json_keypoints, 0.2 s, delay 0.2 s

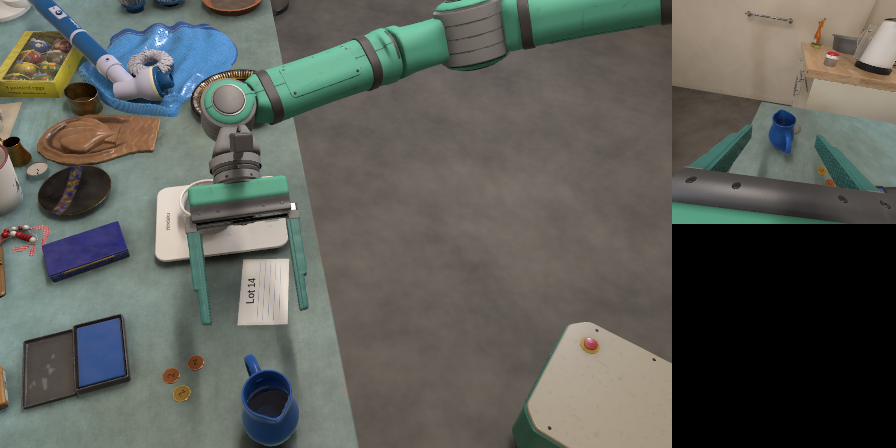R 471 607 901, -64 61 -47, 69 73 0, 112. Camera 143 898 1547, 38 -54 -75, -82 -58 1
{"arm": {"points": [548.1, 533.4, 956.6, 425.9, 558.6, 900.2, 516.8, 654.5, 900.9]}}

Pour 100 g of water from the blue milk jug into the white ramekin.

{"arm": {"points": [547.6, 534.5, 957.5, 425.3, 559.4, 901.1, 516.0, 655.5, 901.8]}}
